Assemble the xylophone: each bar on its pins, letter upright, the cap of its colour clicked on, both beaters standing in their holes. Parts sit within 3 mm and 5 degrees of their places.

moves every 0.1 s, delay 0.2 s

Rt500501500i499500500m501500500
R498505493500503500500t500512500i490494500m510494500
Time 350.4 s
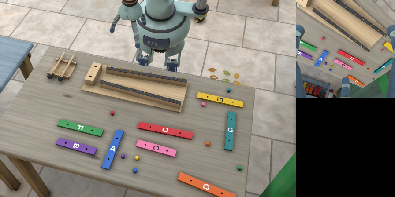C553 R487722503500600500598500482142t500418647i571541647m429541647e517632579

R494513483500507500500
R490523471500513500500t500510499i491495499m509495499
R486530462500519500500t500507499i491495499m509495499
R484535457500524500500t500506500i490495500m510495500
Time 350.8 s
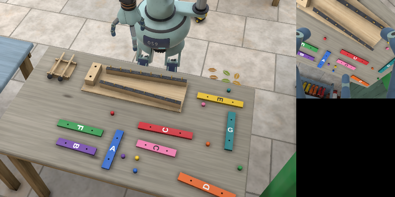C553 R485727496500600500596500472124t500430647i560535647m440535647e514633570

R484537455499527500500t500505500i490494500m510494500
R484536455499528500500t500506500i489494500m511494500
R483536455499530501500t500507500i490494500m510494500
R483536455499531501500t500508500i490494500m510494500
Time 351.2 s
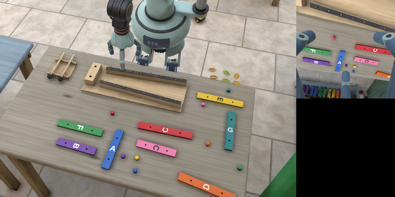C553 R478742477501600501578500438101t500438646i549528647m451528647e505642549

R484536455499531500500t500508500i491495500m509495500
R484536455499531500500t500509500i496497500m504497500
R483536455499531501500t500509500i496498500m504498500
R483535455499530501500t500510500
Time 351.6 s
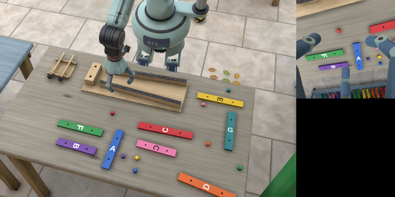C553 R471758457501600501542501409078t500448646i538522647m462522647e497657529

R484535455499529501500t500504500i492495499m508495499
R484535456499526500500t500514497i479488494m521488494
R484535456498524500500t500505499i495497499m505497499
R486531462498520501500t500500501i507504501m493504501
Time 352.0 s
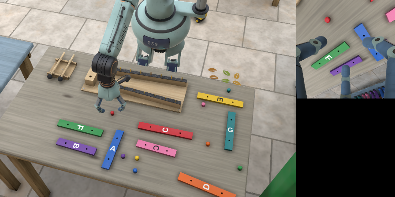C553 R464775435501600501497501400049t500461645i525515644m475515644e491679513

R489523472499514501500
R494512483499507500500t500497501
R497505493
hold
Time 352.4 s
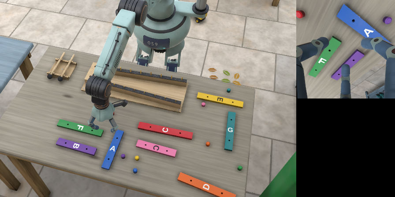C553 R460783425500600501479501402066t500458647i535521646m465520646e488701505

hold
hold
B503497498
B512491493
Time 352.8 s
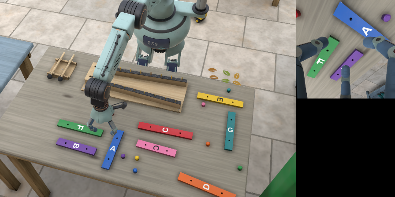C553 R460784425500600500479500402068t500458647i536521646m464521646e488701505

B523482488
B532475483
B535472481
B534473481
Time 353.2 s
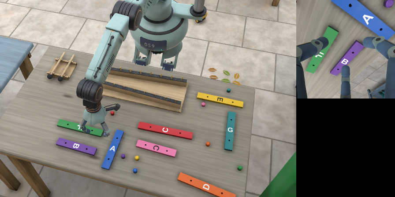C553 R443784418500600500476500403068t500458647i536521646m464521646e477701498

B528477484
B519484489
B508493496
R502498501500501501500
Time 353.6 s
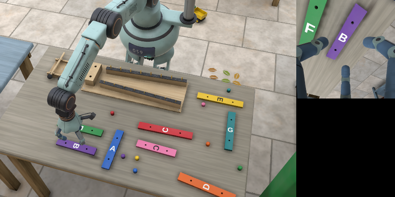C553 R426784413501600500472500404068t500458647i536521646m464521646e461701490

hold
hold
R499501500
hold
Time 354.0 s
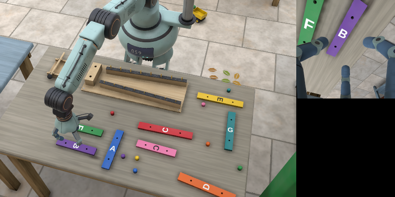C553 R427783413500600500471500404068t500458647i536521646m464521646e461701490

hold
R500510500
R499522499
R498531499
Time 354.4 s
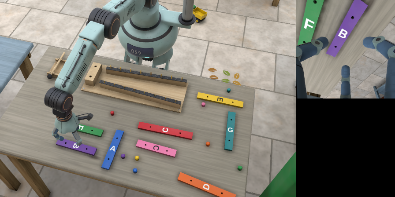C553 R426785413500600500471500404068t500458647i536521646m464521646e461702490

R498536499
R498537500
R499533499t500506500i495497500m505497500
R500525499t500512500i490494500m510494500
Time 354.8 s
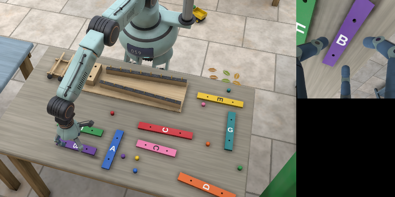C553 R425799413500600500471500404068t500458647i536521646m464521646e459712488

R500517500t500512500i490494500m510494500
R500509500t500512500i490494500m510494500
Rt500499500i490494500m510494500
Rt500504498i498498499m502498499
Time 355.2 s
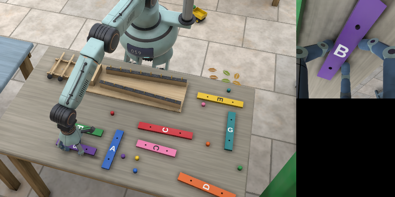C553 R425807413500600500471500404046t500469647i527516647m473516647e459718488

Rt500508497i495495497m505495497
Rt500514495i495494496m505494496
Rt500512496
R500498500t500514496i494492497m506492497
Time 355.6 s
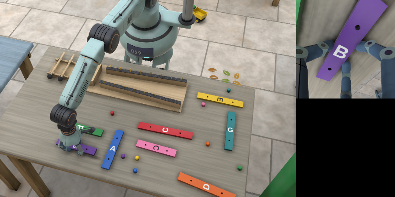C553 R425807413500600500471500404040t500469647i523515645m477515645e459718488

R501486503t500512496
R504475509500503500500i495491497m505491497
R510475523500510500500
R517481537500517500500i492493497m508493497
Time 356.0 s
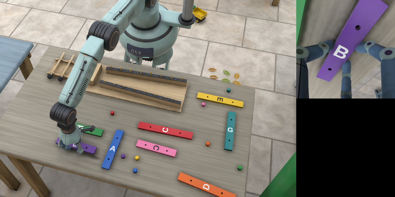C553 R427801415500600500467500405039t500470647i522515645m478515645e460710489

R522484547500522499500
R524487553500527499500
R526488558501532499500
R527489558501534499500
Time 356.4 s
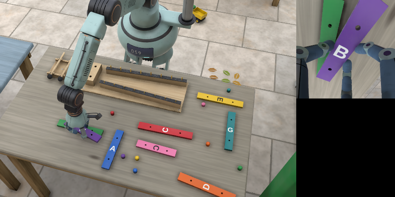C553 R435795433500600499441499420036t500470646i519515645m481515645e464681497

R527489558501536499500
R527488559501537499500
R526488559501536499500
R526488558501535499500
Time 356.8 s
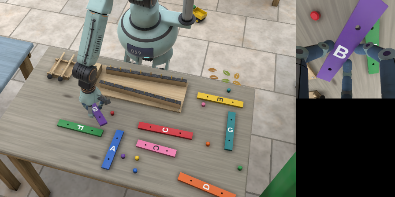C553 R446790458500600498408499461035t500470646i518515645m482515645e470662510

R526489557501533499500
R526489556502530500500
R523490550502525500500
R518492538501517499500
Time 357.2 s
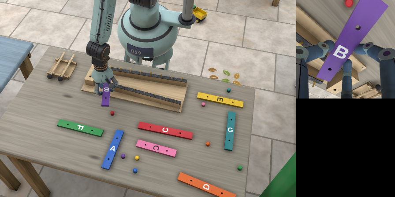C553 R458785486499600499401499514035t500470646i518515645m482515645e477648523

R511495524501510499500
hold
R501500501
hold
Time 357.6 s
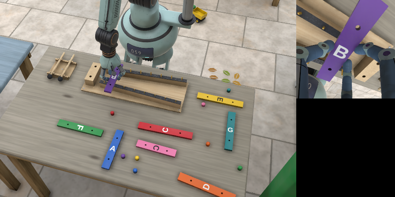C553 R462783495500600499403500526035t500470646i518515645m482515645e480643530

R500500500
B495500500
B484500500
B471499500
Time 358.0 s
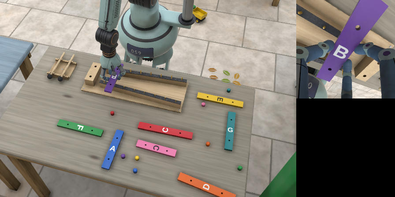C553 R462783495500600500403500526035t500470646i518515645m482515645e480643530

B466499501
R500499503499500500500 B473499501
hold
hold
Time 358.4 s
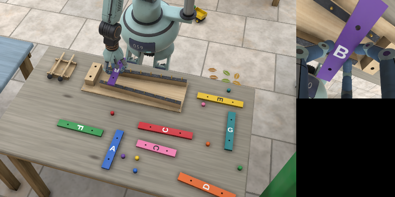C553 R465783509500600499403500526035t500470646i518515645m482515645e483643542

hold
hold
hold
hold
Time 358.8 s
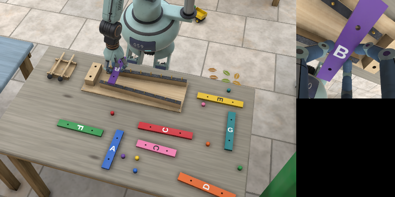C553 R465783507500600500403500526035t500470646i518515645m482515645e483643542

hold
hold
hold
R500501500
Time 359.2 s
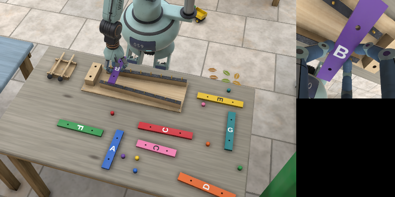C553 R465783507500600500403500526035t500470646i518515645m482515645e483643543

R499506499
R498512499501500499500
R498516499
R499517499
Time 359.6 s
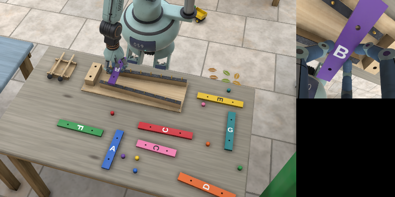C553 R465786507501600500403501526035t500470646i518515645m482515645e482645540

R500516500
R500514500
R500513500
R500511500
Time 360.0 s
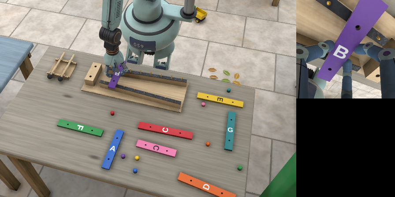C553 R464793507501600501403501526035t500470646i518515645m482515645e479650534

R500506500
hold
hold
Rt500506499i498496499m502497499
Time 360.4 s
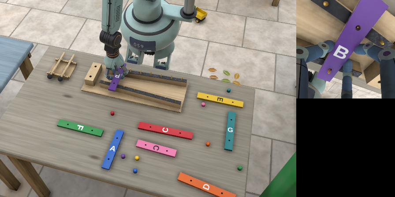C553 R464796507501600500403501526035t500470646i518515645m482515645e478652532

Rt500501500i499500500m500499500
Rt500498500i502501500m498501500
Rt500496500i504502500m496502500
Rt500494500i510503501m491503501
Rt500494499i511502501m489503501
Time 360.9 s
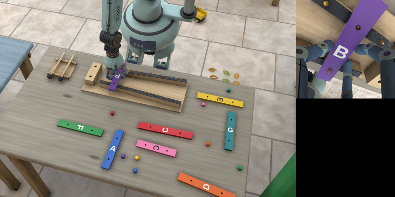C553 R464796507501600500403501526040t500467647i519516645m481516645e478652532

Rt500499499i508501501m492501501
Rt500501500i505500501m495500501
R500493500
R500480500
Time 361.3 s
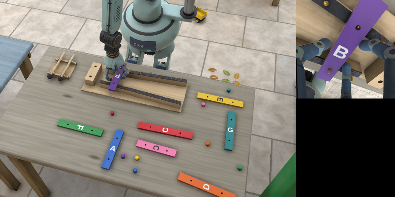C553 R464796507501600501403501526054t500463646i529518646m471518646e478652532

R500475488t500496500i504502500m496502500
R500479466m496502500
R500489450
R499497443i502501500
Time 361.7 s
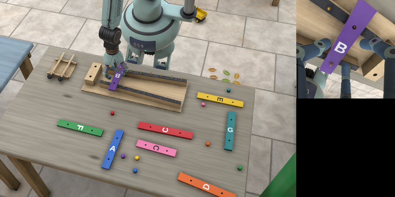C553 R464787500501600500403501526061t500461647i533519646m467519646e481648536

R499502441
R500503440499501500500
R500503441
R500504442499500501500
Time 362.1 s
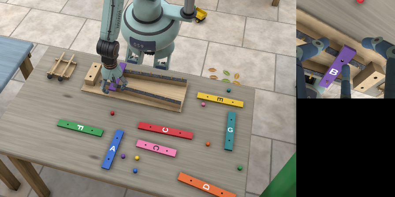C553 R464787475501600501404501526064t500460646i534520646m466520646e481656525

R500504441
R500503442
R499503442
R499504440
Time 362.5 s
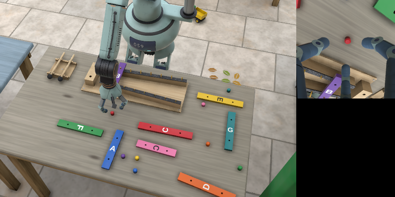C553 R465788450500600501404500527064t500460646i534520646m466520646e481669513

R499504442
R499503443
R500502450
R500502462
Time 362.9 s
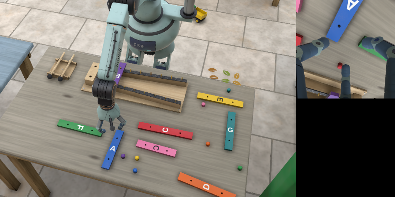C553 R465789425500600501404500526064t500460646i534520646m466520646e481690501

R499501476
hold
R500500497
R500500500499501500500
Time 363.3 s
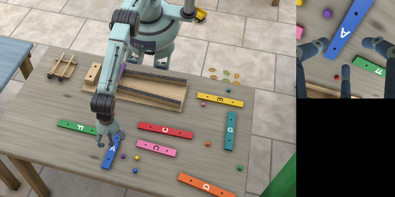C553 R465790414500600501404500526064t500460646i534520646m466520646e481706496

hold
hold
R499512499
R498524498
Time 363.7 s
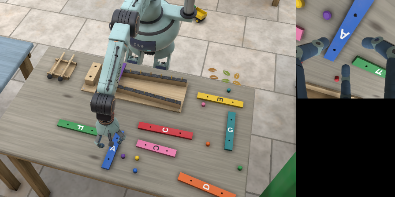C553 R465790414500600500404500527064t500460646i534520646m466520646e481705496

R498533498
R498534498t500506500i495497500m505497500
R499529499t500512500i490494500m510494500
R500520499t500512500i490494500m510494500
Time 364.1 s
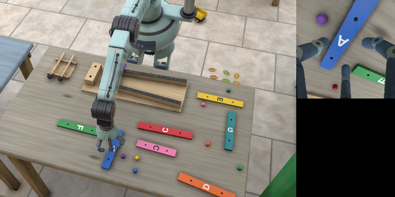C553 R464802413500600500404500527062t500461646i534520646m467520646e481716494

R500510500t500512500i490494500m510494500
Rt500501499i499499499m501499499
R500501500500501501500t500505498i496496498m504496498
Rt500509496i492492496m507493496
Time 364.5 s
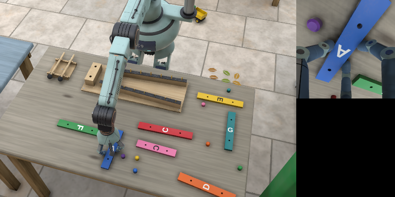C553 R464807412500600500404500527043t500470648i525516647m476516647e480720494

R500501500500500500500t500511496i492492496m508492496
Rt500512496i492492496m509491496
Ri494492497m506492497
R500498501i495492498
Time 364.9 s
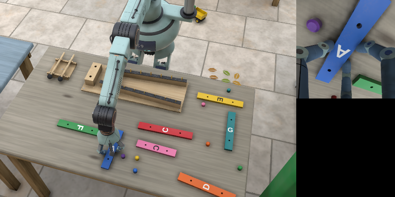C553 R464807412500600500404500528038t500469646i521515645m479514645e481720494

R500487503500498500500i496492498m504492498
R501476506500495500500
R504475520500484500500i497491498m503491498
R507482535500472500500
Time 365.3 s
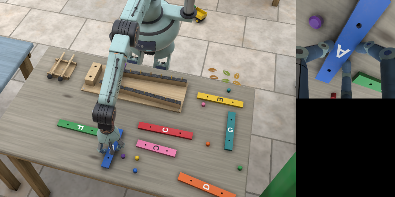C553 R464802414500600500403500525038t500469646i521514645m479514645e481712495

R508485542500465500500
R509490543501461500500
R508493541501460500500i498491498m502490498
R508493538501461500500
